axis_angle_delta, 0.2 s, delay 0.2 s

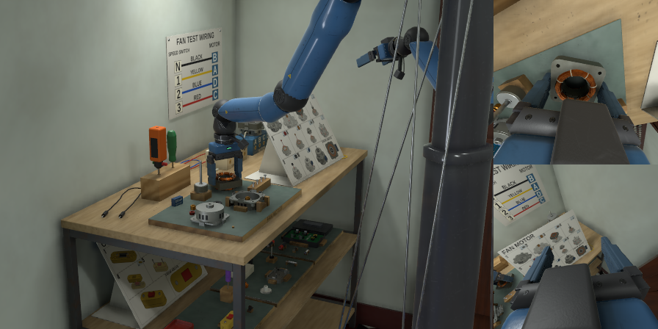R 495 -214 403, 91 0 -42, -1 -100 0, 94. L 567 308 50, 0 0 -100, 8 -100 0, 88. Base. Camera -1265 1230 713, 84 -46 -29, -48 -88 0

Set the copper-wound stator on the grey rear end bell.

right position: 0.0 0.0 0.0
left position: -1.0 0.2 3.1; rotation: 0.03 0.00 1.00 4.6; gripper: 7.8
base: 0.0 0.0 0.0
